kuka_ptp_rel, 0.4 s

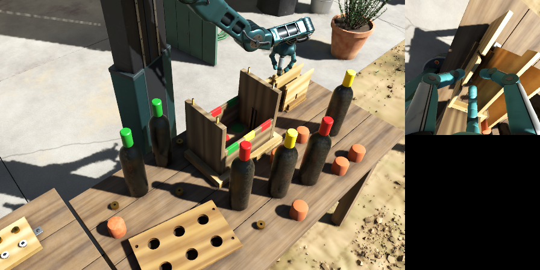R joints -58 39 50 39 -97 80, 280 452 134, 0 0 -100, 94 -34 0, 34, tips 0 -26 152, 22 13 153, -22 13 153. Torso joints 730. Base. Camera 603 -833 1037, -34 61 -72, 87 49 0

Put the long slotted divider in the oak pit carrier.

PTP_REL {A1 -0.03, A2 1.82, A3 -9.24, A4 -0.29, A5 5.80, A6 -4.67}
GRIP(20.6)
SET_thumb({thumb_x 0.0, thumb_y 6.5, thumb_z -1.3})
SET_index({index_x -9.1, index_y -5.3, index_z -3.1})
SET_middle({middle_x 9.1, middle_y -5.3, middle_z -3.1})
